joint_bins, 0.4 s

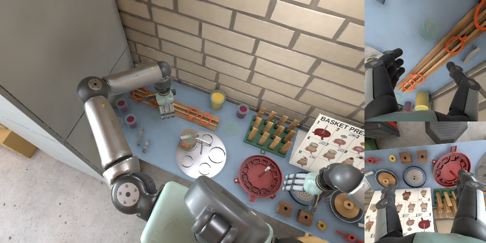R joints 143 63 -127 142 -80 23 73, 351 -290 267, -1 0 -100, 0 100 0, 126, tips 0 -75 145, 23 74 147, 0 74 147, -23 74 147. L joints 108 53 -128 95 -67 9 -13, 529 379 109, -1 0 -100, 80 60 -1, 94, tips 0 56 145, 23 -54 147, 0 -55 147, -23 -54 147. Torso joints 779. Base. Camera 8 40 1291, 37 18 -91, 41 -91 -1

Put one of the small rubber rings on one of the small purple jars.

128 128 128 128 128 127 128 255 128 128 128 128 128 128 128 128 128 128 128 128 116 125 131 98 132 135 48 190 128 128 128 128 128 128 128 128 128 128 128 128 129 128 128 128
